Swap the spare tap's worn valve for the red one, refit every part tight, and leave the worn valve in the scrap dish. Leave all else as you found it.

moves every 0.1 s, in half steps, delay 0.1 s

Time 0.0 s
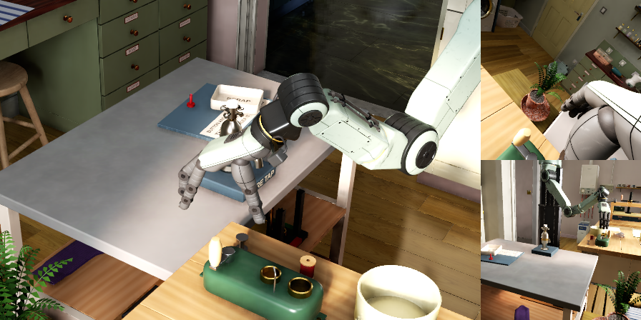C532 R503703540500600500405500531115t519487648i527625649m505626650r484626645e591691580

hold
R500496500
R500486500e500486500
R500472500e501470502
R501460502e500460500
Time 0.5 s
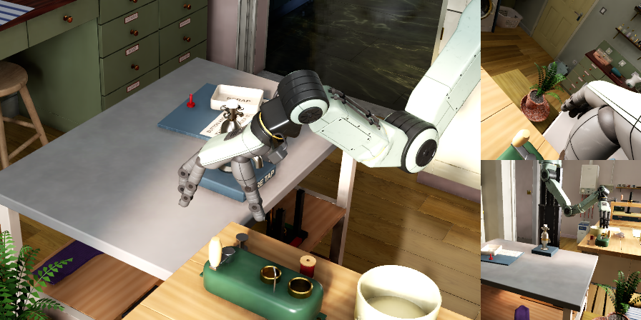C532 R503701540500600500405500531115t519487648i527625649m505626650r484626645e591690580

R501452502e499458498
R500448500e496456498
R500456500e499458498
R500462500e500460500
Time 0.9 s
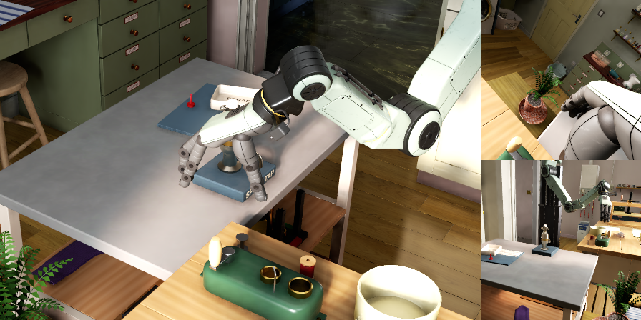C532 R503690540500600500405500531115t519487648i527625649m505626650r484626645e591680580

R500462500e500460500
R500460500e500460500
R501460502e500460500
R501460502e500460500
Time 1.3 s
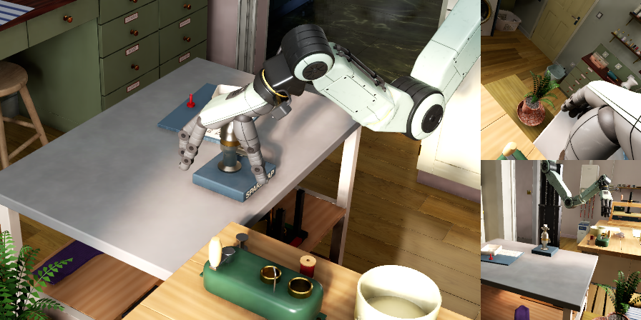C532 R503682540500600500405500531115t519487648i527625649m505626650r484626645e591671580

R500460500e500460500
R500460500e500460500
R500462500e501460502
R500472500e505464504
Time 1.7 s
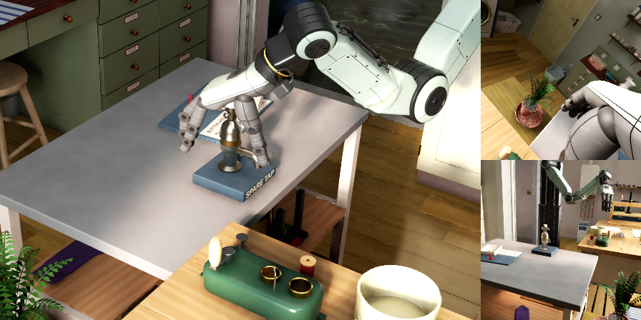C532 R503672540500600500405500531115t519487648i527625649m505626650r484626645e591662580

R500486500e504478502
hold
hold
hold
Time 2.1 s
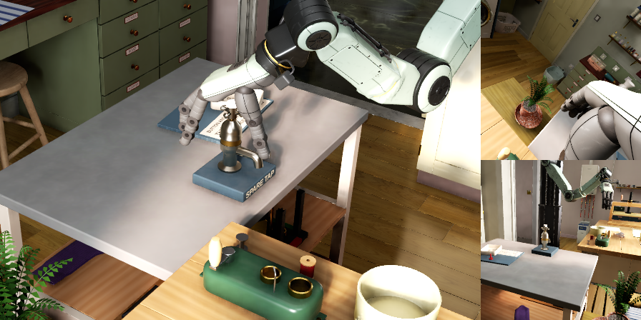C532 R503670540500600500405500531115t519487648i527625649m505626650r484626645e591657580

hold
hold
B502500497
B506500488
B513500476
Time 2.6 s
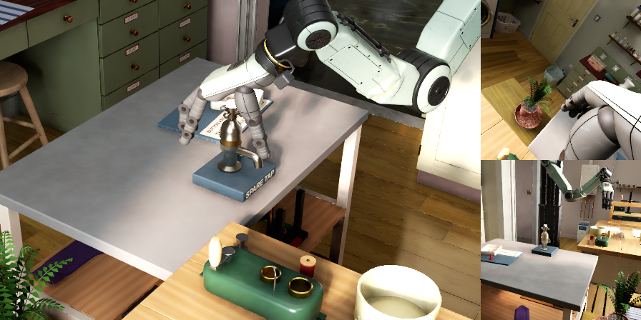C532 R503670540500600500405500532115t519487648i527625649m505626650r484626645e591657581

R494500506 B519499464
B524499454
B528499448
R499500503 B531499445
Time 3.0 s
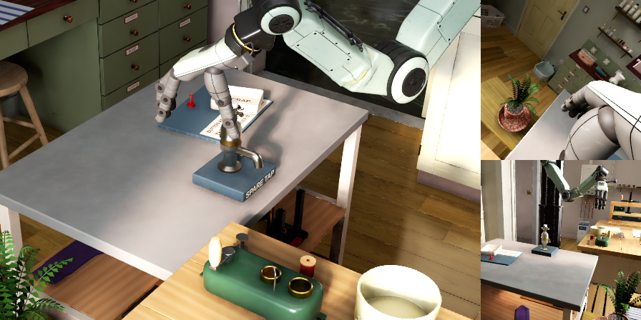C532 R488670560500600500409500541115t519487648i527625649m505626650r484626645e580657591

B531498442
R501500502 B530498443
B528499449
B524499457
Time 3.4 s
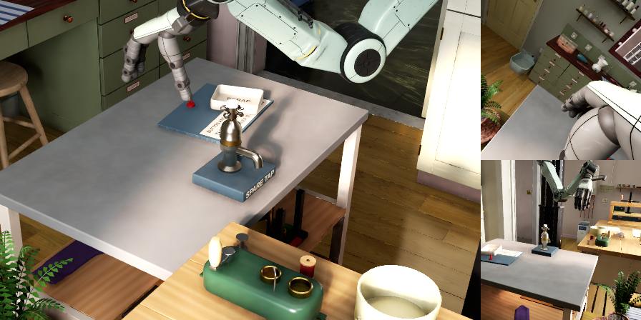C532 R468670598500600500418500557115t519487648i527625649m505626650r484626645e564657612

B519499464
R504496495 B513499476
B506500489
R503498493
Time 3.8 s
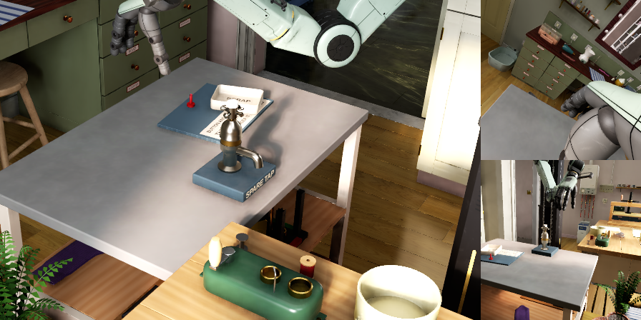C532 R459670624500600499424501565115t519487648i527625649m505626650r484626645e556657627

hold
hold
hold
R499500503
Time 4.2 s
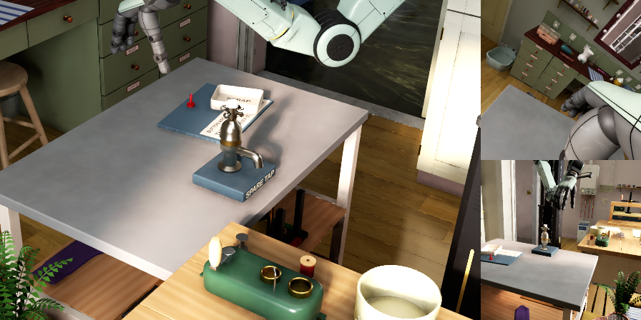C532 R459670623500600500425500566115t519487648i527625649m505626650r484626645e556657627

hold
hold
hold
Ri499500500m500497500
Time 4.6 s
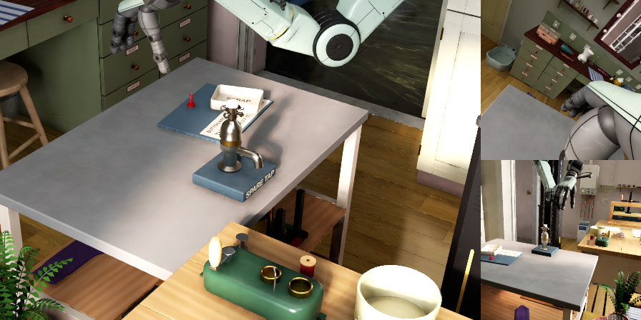C532 R459670624500600500425500566115t519487648i527625649m505626650r484626645e556657627

Ri497500500m500477497r500485501
Ri495500500m501444479r500454492
Ri494500499m502436451r502429461
Rm502457448r503443442
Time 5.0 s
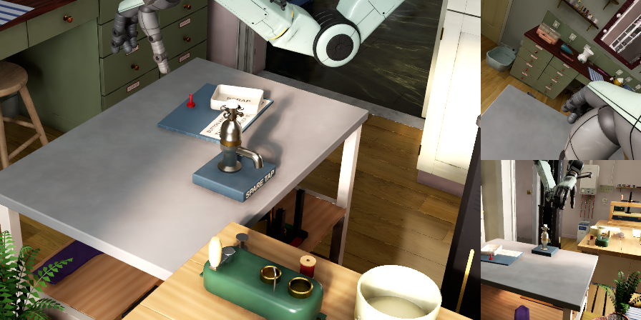C532 R459670624500600500425500566104t519487648i524625649m505595644r484604645e556657627

Rm502485465r503474451
hold
Rm500500496r500499492
Rt500501500i499501500r500501494
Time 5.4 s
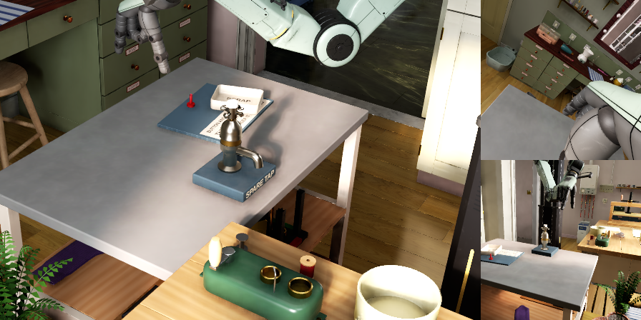C532 R459670624500600500425500566080t520487647i520620650m508553591r487548585e556657627

R510500505500496500500t500504501i499497500r500501496
R524500511500490500500t500507501i500494500
R542500521500482500500t500509501i500491500
R560500531500474500500t500510500i500491500
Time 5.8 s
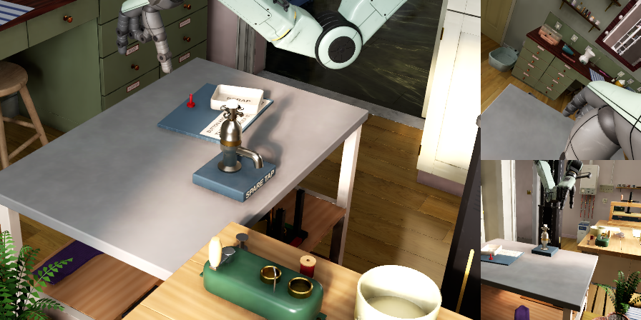C532 R462670625500600500422500563074t520491648i520616650m508553590r487548580e558659628

R571504537500468500500t500510500i500490500
R577510539499464498500t500510500i500490500
R577520539499464498500t500510500i500496500
R576530537500464500500t500510500i500496500
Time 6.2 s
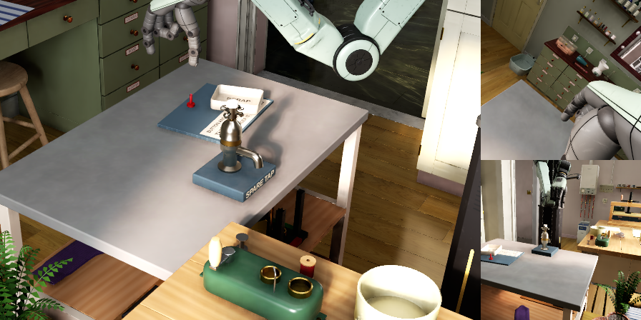C532 R477671632500600500410500543055t520504649i520603650m508553590r487548580e570670635

R572540535500464500500t500504500i500496500
R567546533501464497500t500503500
R563552531501464497500t500508500i501492500m500500499r500500499
R559556529499466498500t500499500i499500500r500500499
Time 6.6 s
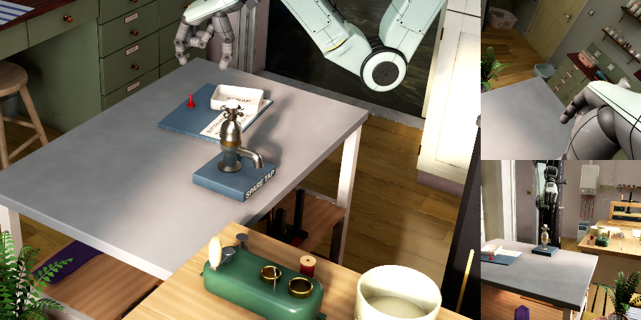C532 R493679640499600500401499516044t520512649i520598650m508553590r487548580e588679643

R551552524499470498500t499500500i500502500r499500500
R543544522500474500500r500500501
R535538518500478500500i500501500
R527530513499484498500
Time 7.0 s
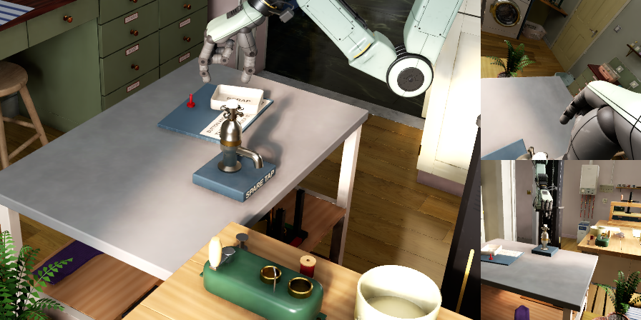C532 R505690645500600500400500492042t519514649i520598650m508553589r486548580e604683647

R517518508499490498500
hold
R500502500
hold
